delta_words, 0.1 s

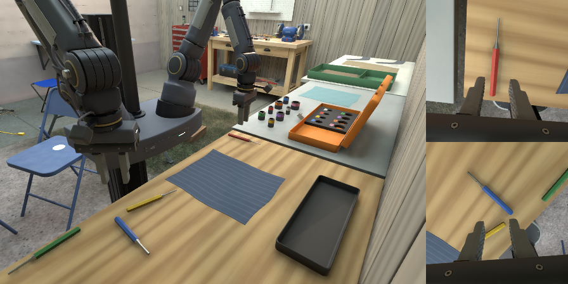R -201 323 437, 0 100 0, -100 0 -8, 32. L 128 401 935, 0 100 0, -57 0 -82, 32. Base. Camera 1293, 1 47 88, 100 -2 0

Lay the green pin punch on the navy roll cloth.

R left 44 down 24 near 11 cw 12 L left 6 down 24 away 7 tipaway 0 B500500500
